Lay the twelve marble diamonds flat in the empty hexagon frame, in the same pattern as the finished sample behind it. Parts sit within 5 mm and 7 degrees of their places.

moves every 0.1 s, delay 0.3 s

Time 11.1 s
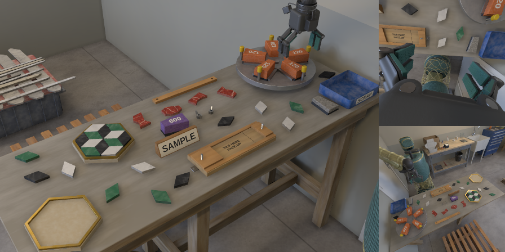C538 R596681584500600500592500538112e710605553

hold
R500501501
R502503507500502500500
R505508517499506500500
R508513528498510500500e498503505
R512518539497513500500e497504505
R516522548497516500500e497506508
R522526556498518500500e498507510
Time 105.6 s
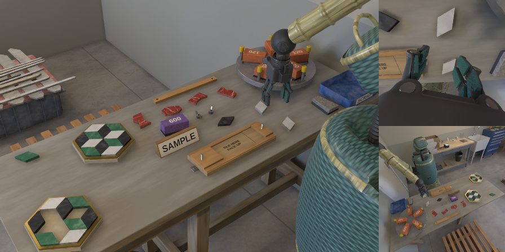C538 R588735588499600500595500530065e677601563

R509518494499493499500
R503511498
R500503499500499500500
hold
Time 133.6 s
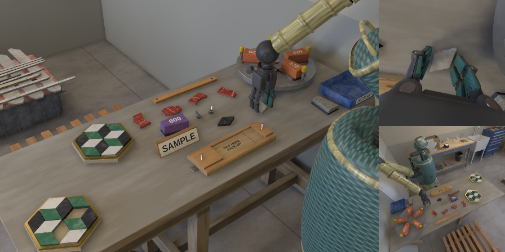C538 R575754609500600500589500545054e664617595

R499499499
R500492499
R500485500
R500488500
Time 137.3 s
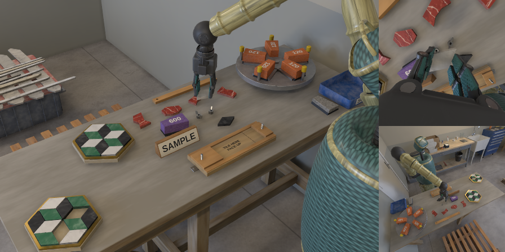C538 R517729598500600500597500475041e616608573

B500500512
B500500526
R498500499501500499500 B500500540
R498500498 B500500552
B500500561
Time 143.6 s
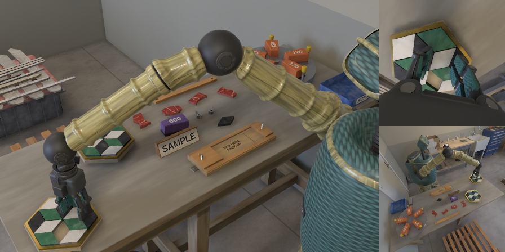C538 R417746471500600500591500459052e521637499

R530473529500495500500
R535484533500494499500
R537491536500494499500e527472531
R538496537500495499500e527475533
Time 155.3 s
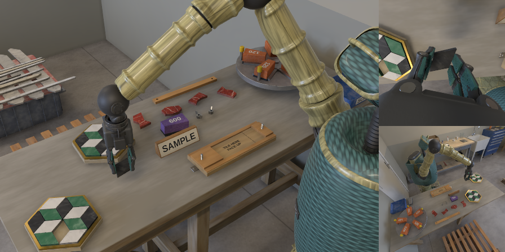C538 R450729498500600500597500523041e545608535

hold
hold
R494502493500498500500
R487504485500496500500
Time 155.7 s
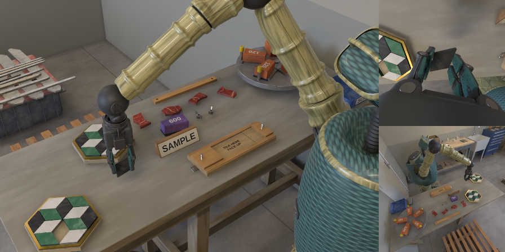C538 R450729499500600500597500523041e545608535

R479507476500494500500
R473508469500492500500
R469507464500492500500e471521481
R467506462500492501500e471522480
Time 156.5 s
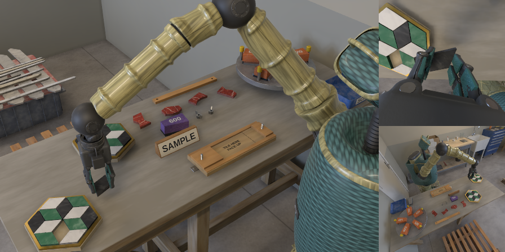C538 R434733481501600500593499538041e530618525

R469509464500492501500
R472515468500492501500
R481519479499493501500e481526487
R490519490499495501500e488517497
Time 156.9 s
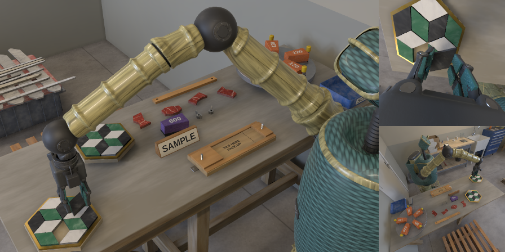C538 R419734464500600500587500549041e518630513

R497511497e494508500
R500503499500499500500
hold
hold
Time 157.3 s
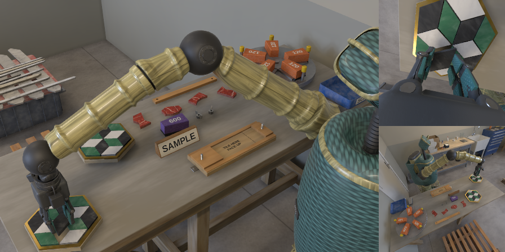C538 R410742454500600500582500558041e509641507

R499504500
R499509499
R500509499
R500506500
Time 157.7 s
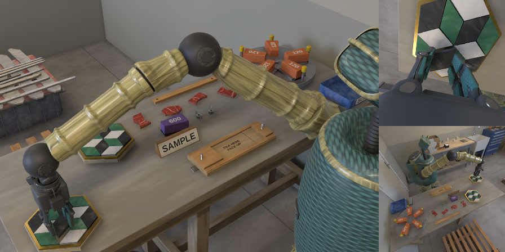C538 R409743454500600500581500558041e508642506

R500504500
R500504500
hold
R501501500
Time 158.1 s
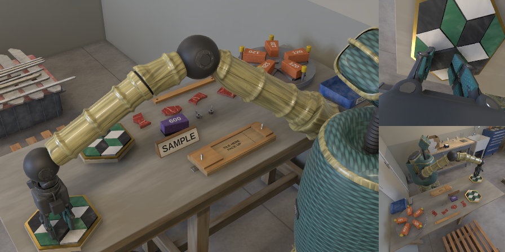C538 R409746454500600500581500558041e508643506

hold
hold
hold
R500499500500500500510
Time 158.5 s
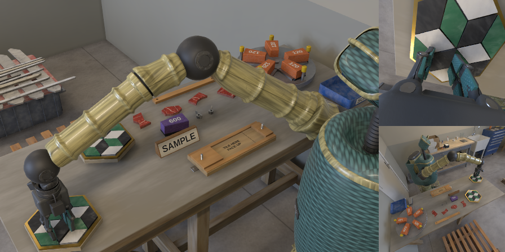C538 R409747454500600500581500558041e507644506

hold
hold
hold
R500498499
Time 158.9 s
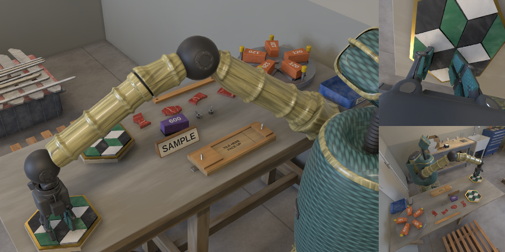C538 R409747454500600500581500558052e507644506

R500493499
R501484500
R502474501
R503466501500500500540e509486505
R505462501500500500540e511484506
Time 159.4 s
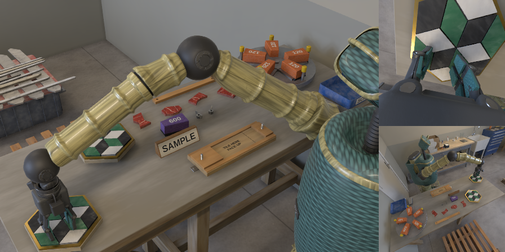C538 R409745454500600500581500558052e508642506

R506460502500500500540e513482505
R508461502500500500540e514483504
R509465502e513484504
R509472503e511486504
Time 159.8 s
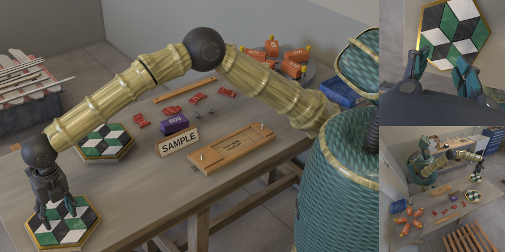C538 R410733454500600500581500558072e512637507

R506481502e507490502
R503491501e503496501
hold
hold
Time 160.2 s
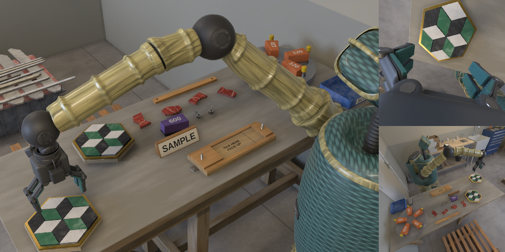C538 R414717455499600500581501558112e518630509

hold
hold
hold
hold
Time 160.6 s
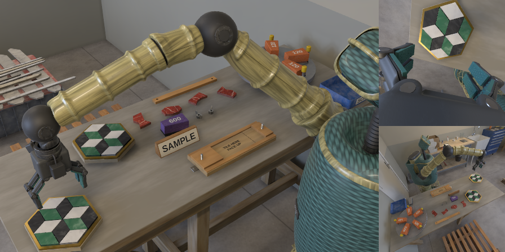C538 R415715455500600500581500558112e519629509

hold
hold
hold
hold
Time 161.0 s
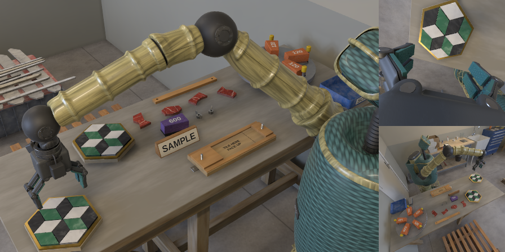C538 R415715455500600500581500558112e518629509

hold
hold
hold
hold
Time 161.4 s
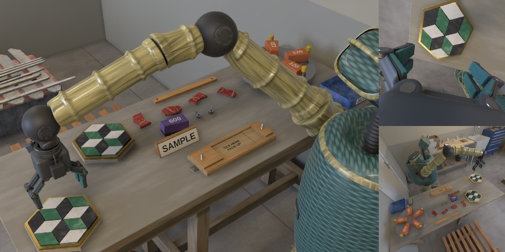C538 R415715455500600500581500558112e518629509

done
